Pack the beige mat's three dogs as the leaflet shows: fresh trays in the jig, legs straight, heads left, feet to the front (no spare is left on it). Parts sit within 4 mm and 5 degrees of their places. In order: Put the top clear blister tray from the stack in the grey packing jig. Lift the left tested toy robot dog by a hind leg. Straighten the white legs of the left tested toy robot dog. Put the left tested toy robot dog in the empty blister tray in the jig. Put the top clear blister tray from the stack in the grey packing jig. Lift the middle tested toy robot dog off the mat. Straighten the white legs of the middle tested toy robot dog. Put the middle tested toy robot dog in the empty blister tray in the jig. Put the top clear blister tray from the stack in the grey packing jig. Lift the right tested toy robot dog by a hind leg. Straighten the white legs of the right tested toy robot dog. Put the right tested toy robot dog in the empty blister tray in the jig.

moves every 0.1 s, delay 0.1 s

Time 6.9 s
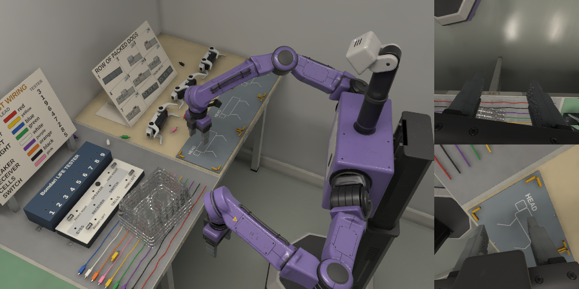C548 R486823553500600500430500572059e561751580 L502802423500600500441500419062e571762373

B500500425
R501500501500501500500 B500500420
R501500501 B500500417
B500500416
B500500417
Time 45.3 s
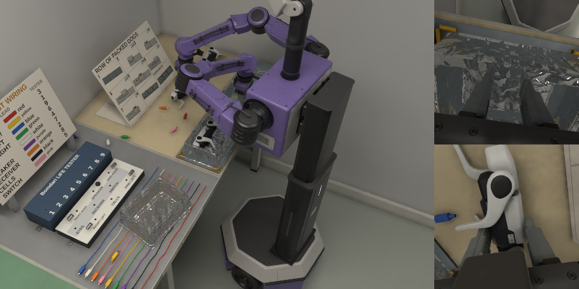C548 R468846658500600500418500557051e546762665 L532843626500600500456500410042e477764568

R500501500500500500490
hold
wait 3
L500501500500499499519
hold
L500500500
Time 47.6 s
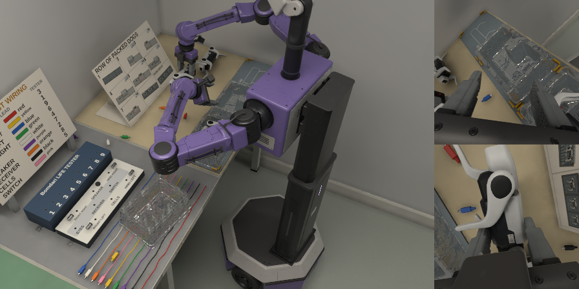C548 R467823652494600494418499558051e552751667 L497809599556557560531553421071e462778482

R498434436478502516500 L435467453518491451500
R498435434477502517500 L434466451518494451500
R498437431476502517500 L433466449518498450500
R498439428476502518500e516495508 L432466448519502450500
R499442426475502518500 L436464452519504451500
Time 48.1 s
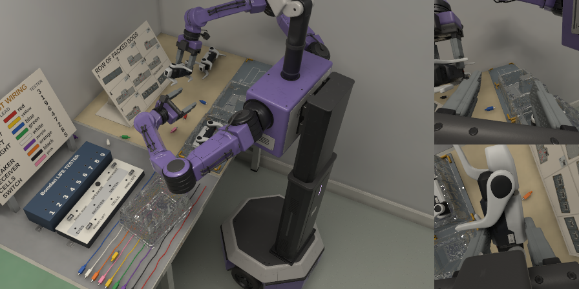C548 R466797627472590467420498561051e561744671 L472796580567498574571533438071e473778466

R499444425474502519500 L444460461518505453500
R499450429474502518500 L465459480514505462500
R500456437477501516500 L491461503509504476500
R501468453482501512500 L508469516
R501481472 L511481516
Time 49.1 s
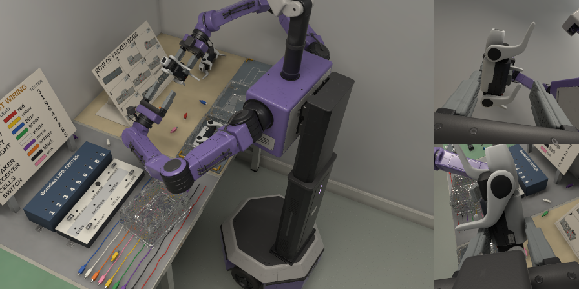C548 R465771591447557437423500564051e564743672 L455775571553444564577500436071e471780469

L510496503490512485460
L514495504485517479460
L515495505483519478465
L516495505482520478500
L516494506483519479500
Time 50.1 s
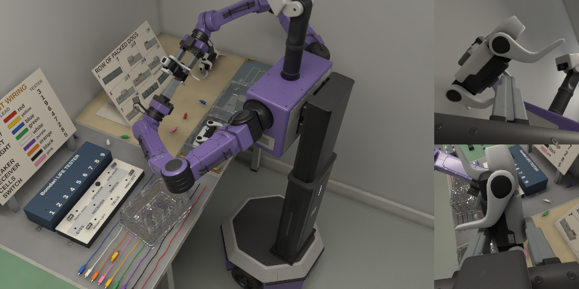C548 R465771591447557437423500564051e564743672 L465770576552442563544455422000e472779468

R500499500 L521512496512485515500
L527520496517480521500
L528523499518479523500
L520518501514485518500
L510511500
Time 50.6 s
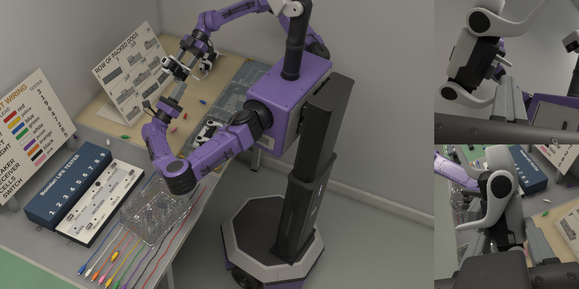C548 R465771591447557437423500564051e564743672 L473774576551442564565477427000e473779466

L496507492
L486507485502498503500
L480506488507492509500
L483501500513485516500
L497489517513486516500
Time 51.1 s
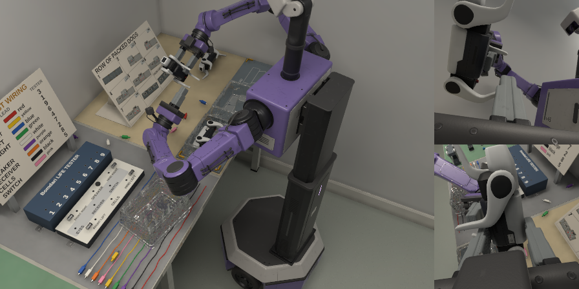C548 R465771591447557437423500564051e564743672 L472778572551442564573491433000e474779466

L513477530e492507510
L526468537
L530465535499500499500
L525468517492508491500
L516472497484517481500
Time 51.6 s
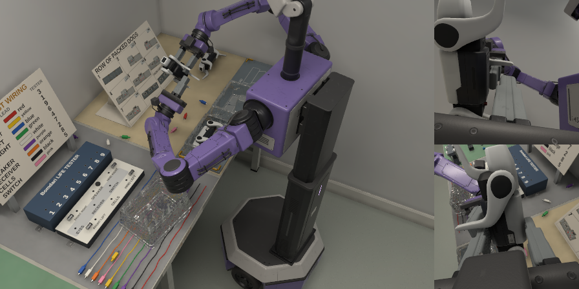C548 R465771591447557437423500564051e564743672 L475770583552442563581509442000e470781470

L508474482478524473500
R501500499500500501500 L503474477476527470500
L498472477476527469500
L495473480477526471500
L495480487483519478500
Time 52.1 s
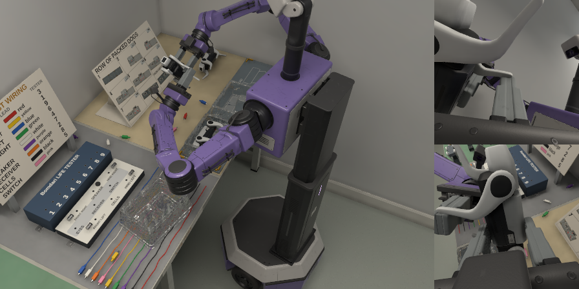C548 R465771591447556436423500564051e564743672 L479759578552443564557467424000e475776464

L496491491
R500499500 L490508485
L483523475
L476534465
L473534463
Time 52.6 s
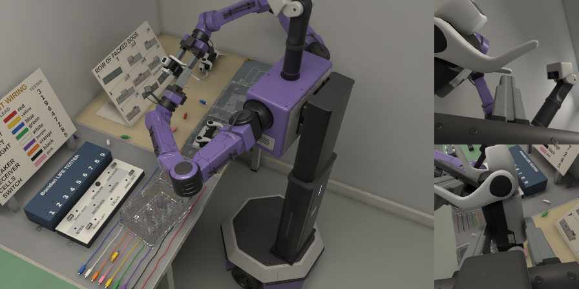C548 R465771591447556437423500564051e565743672 L476757572551443564536447423000e479773460

L465512472501500501500
L457485485502499502500
L449462496502498503500
L451454502502498503500
L471456511
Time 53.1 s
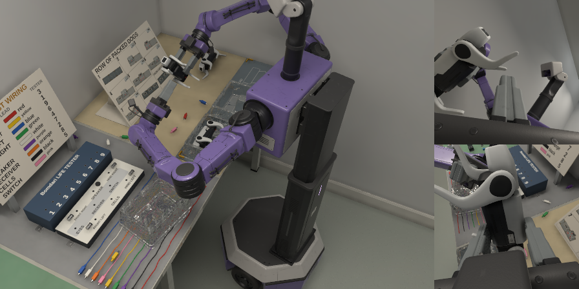C548 R465771591447556437423500564051e565743672 L461760562552443564537448423000e480773460

L497463519502498502500
L517478517506494506500
L526494509510489512500
L526508500514484516500
L525515496515483518500
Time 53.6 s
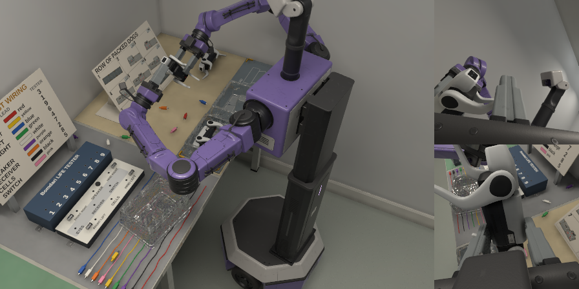C548 R465771591447556436423500564051e565743672 L458747567552443563545455423000e476773463

L523519498515482519500
L521519500514484519500
L515515502510488514500
L507509499506494508500
L493510488
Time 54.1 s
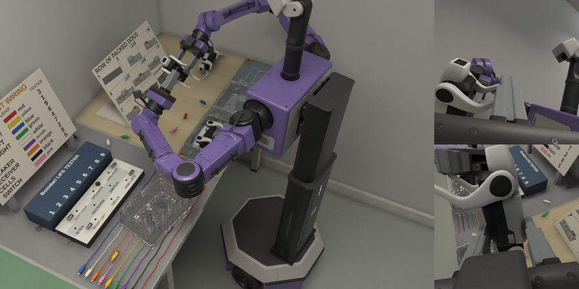C548 R465771591447556436423500564051e564743672 L467754566551442564570485430000e480773459

L480516479501499501500
L476529491502498503500
L478540512504496505540
L482549532505495507540e468523532
L484550539506494507540e468527535
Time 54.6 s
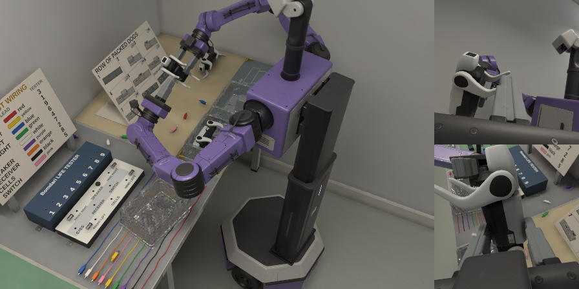C548 R465771591447556437423500564051e565743672 L461762563552442563573491432000e479774461

L489537530504495505538
hold
hold
hold
hold
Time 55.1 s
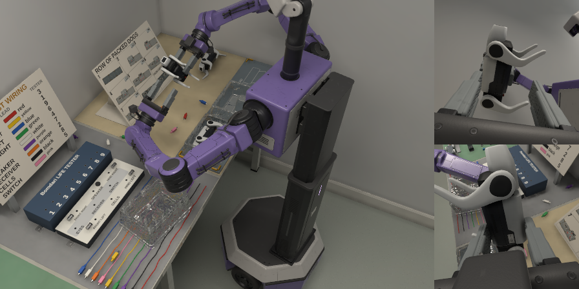C548 R465771591447556436423500564051e565743672 L457775574552442563577499436068e470781471

hold
hold
hold
hold
hold
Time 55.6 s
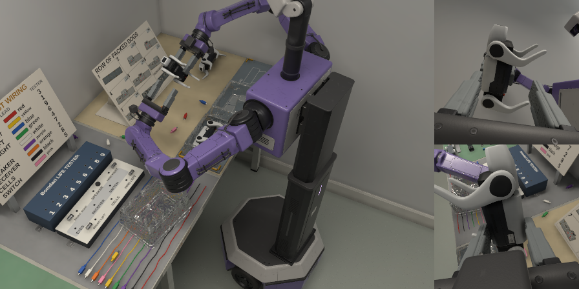C548 R465771591447556436423500564051e565743672 L457775574552442563577499436068e470781470

L501500514500501501500
L502500527500501502500
L507495532501502502500
L511489529
L515485522500500501500
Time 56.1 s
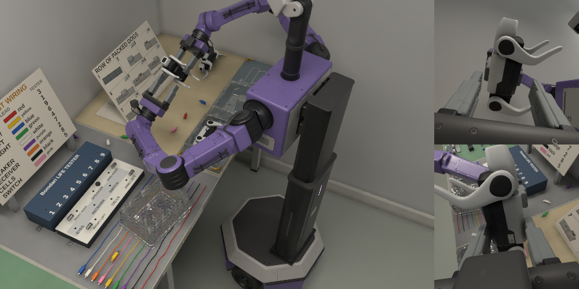C548 R465771591447556437423500564051e565743672 L458775581554443562576501435068e467783475

L516484518
L512488512
L506494506500500500460
L502497503500500500460
L501499501500500500460
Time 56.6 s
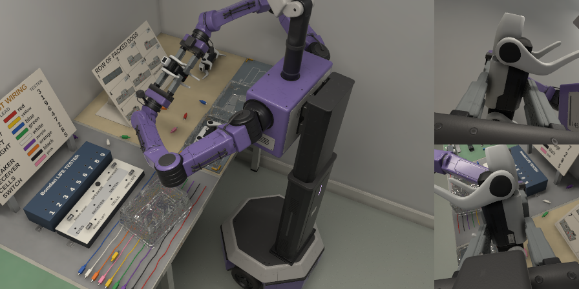C548 R465771591447556436423500564051e565743672 L462770587554443562576501435051e465783477

L501498500500500500490
L501499500500500500490
R500500500 L501499500500500500490
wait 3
R500500500500500500500
hold
hold
R500500500500500500513
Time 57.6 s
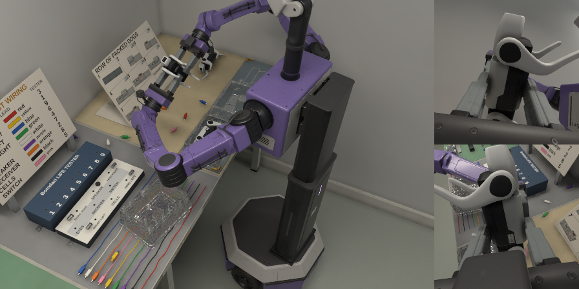C548 R465771591447556436423500564051e565743673 L462770587554443563576501436051e465783477

hold
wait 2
R502498502
R509490512501500500500
R517483522500501499500
R519489525496505494500e523501513
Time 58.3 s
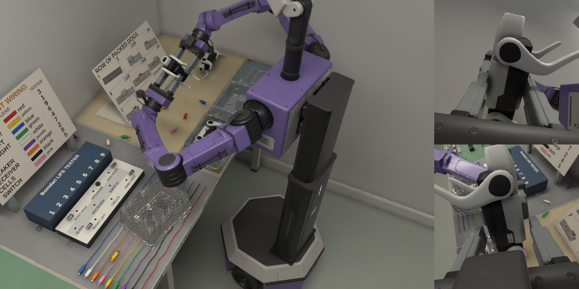C548 R466770592447556436423500564064e565743673 L462770587554443562576501435051e465783477

R515504522491510488484
R509518517486515483500
R504524513485516481500
R497522504489512486500
R493519494494507492500
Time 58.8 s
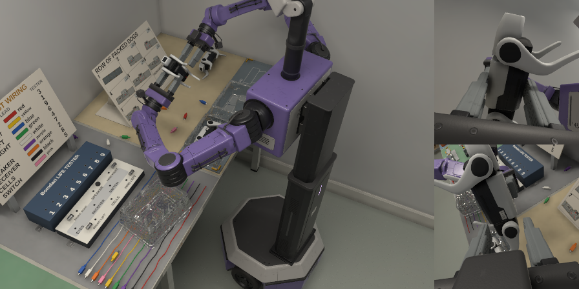C548 R471771601447556437434519573048e573744677 L462770587554443563576501435051e465783477

R493513491
R495507493499501499460
R498502497500500500460
R499500499500500500466
hold
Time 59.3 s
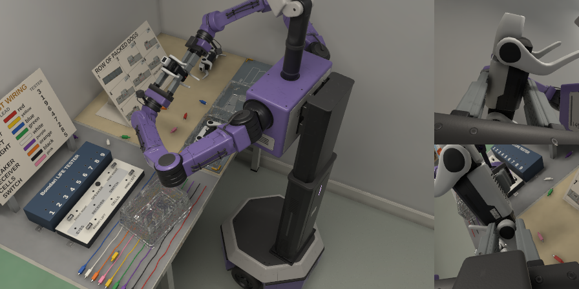C548 R469777599447557437440528575027e571744676 L462770587553443563577501436051e465783477

R500500500499501499500
R499500500493508492500
R499500500486515483500
R500500500479523475500
R500500500476527470500e503484493
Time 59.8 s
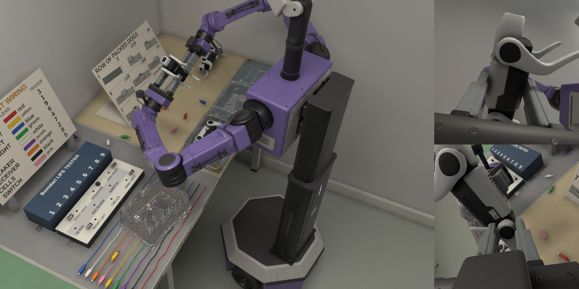C548 R469777599447556436447537576027e571742676 L462770587553444563577501436051e466783477

R500500500474530467500
R499500500473530467500
R499501501475528469500
R499501501479524474500
R500500501486516482500
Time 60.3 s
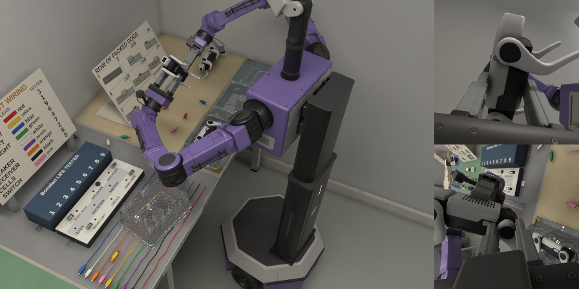C548 R469777598448556436500575566027e572736673 L462770587553443563577501436051e465783477

hold
R500500501498504496500
hold
hold
hold
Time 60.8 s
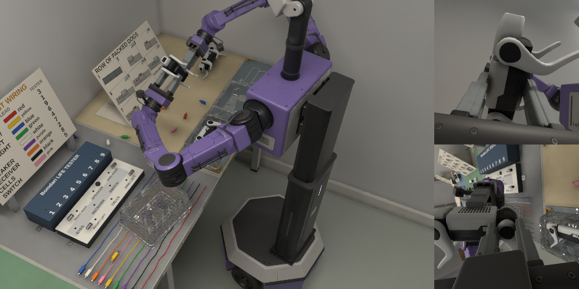C548 R469776598448556436521582554027e572734671 L462770587553443563577501436051e465783477

L502499500500501500517
hold
R499500500 L501499500
hold
R504497504 L494506493
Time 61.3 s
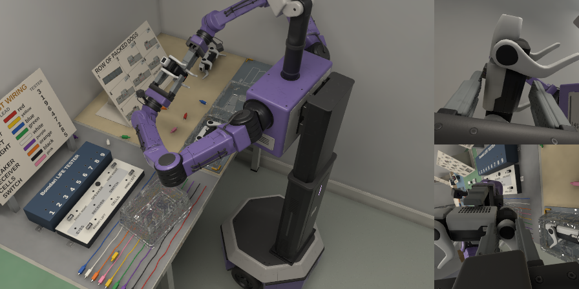C548 R469777599447557437522581555027e572733671 L463770587554443562576501435068e465783477

R512492513501499500500 L484517481
R523495522505499497500 L479529463498498508500
R533507529510497493500 L482537446495497521500
R540521532515496489500e527491503 L491540433491495537494
R544530534519495487500e524491501 L499540425487494550500
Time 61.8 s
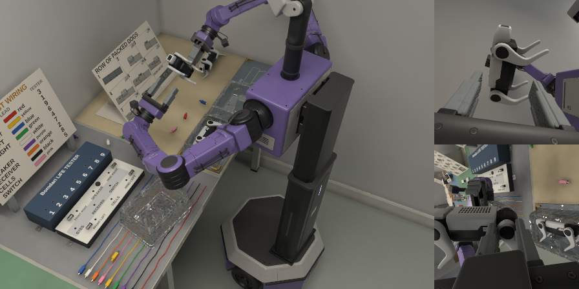C548 R476777606451563440524576560027e578731672 L456779575558452565577508437066e468781474

R545533535520495486500 L503540421486495558500
R546534537521495486500 L505539419485498562500
R546534537521495486500 L504540417485503563500e551472463
R546534537522495486500 L503540415484508563500e550473469
R545534537522495486500 L501539414482514562500
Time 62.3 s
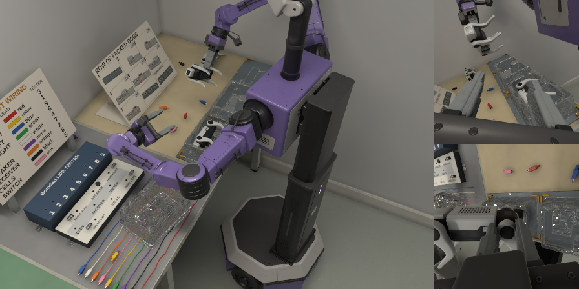C548 R494790620468585458531551580027e588727672 L457795544568518571555553435062e484770456

R545534538522495487500 L500538412480519560500
R546533539522494488500e514491493 L499536411479524557500
R546533539523494488500e513491493 L498535409476528554500
R545533537522494489500e510492493 L497533409474531550500
R542535536522495489500e506491492 L496530410472533547500
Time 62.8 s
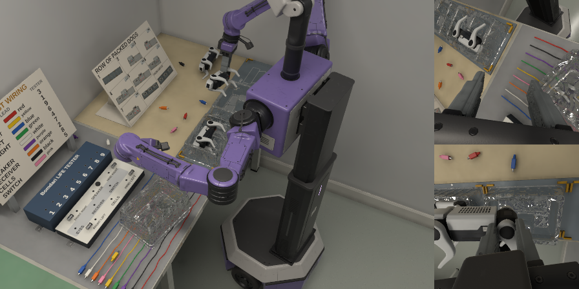C548 R512804635487598485531519593027e594723669 L457810508541581541487550415062e506763447

R534536529517496491500e500494494 L496526419473532541500
R522536519511498494500e492499498 L496520433476527533500
R511530509 L497513453482519523500
R504519503502499499500 L498507474489511513500
R501509501
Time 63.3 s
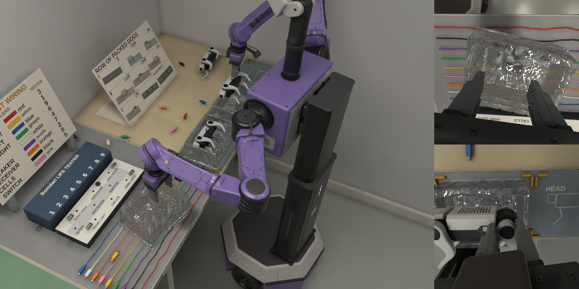C548 R523818644497600503528498596027e594722667 L455819480503600503441505420062e528770443

L499501497
hold
hold
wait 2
R499509500499500501500 L501514500
R499518500 L501528499500499500500
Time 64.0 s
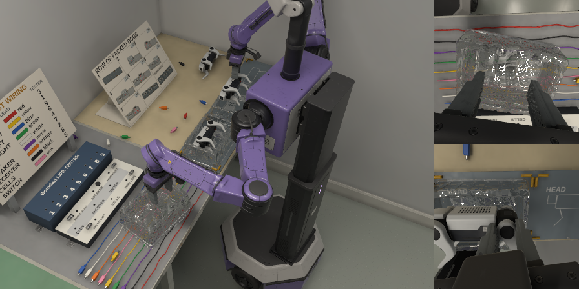C548 R523819644497600503527498596027e593722667 L455819478500600500438500421062e531772443

R499527500498500501500 L501539498
R499531500e483511507 L500542498
R500534500e481513507 L500540499
R500536500e478512505 L501535500499500501500
R500529500e481510503 L501524500
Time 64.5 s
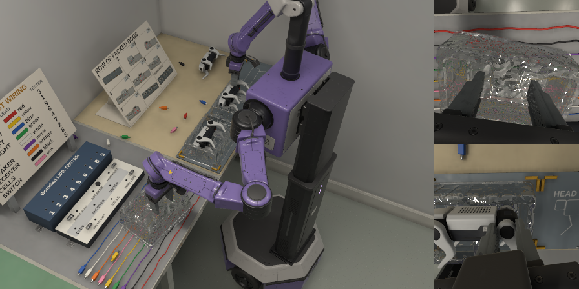C548 R523831644496600502527499596027e587725669 L455835478501600500439501421062e531777443

R500521500e487507502 L500512500500500501460
R501513500e492505502 L500505500500500500460
R501510500e494505502 L500502500500500500460
R500506500e496503501 L500501500500500500490
Re498502500 L500501500500500500490
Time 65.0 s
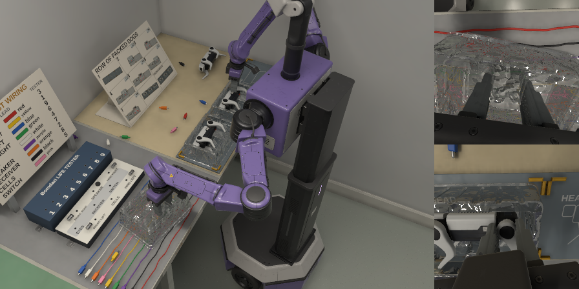C548 R523839644496600502527500596027e582728670 L455839478500600500439500421041e531779444

R500501500 L500500500500500500490
hold
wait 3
R500500500500500500515 L500483500
R500497500 L500465500
R500481500 L499447502
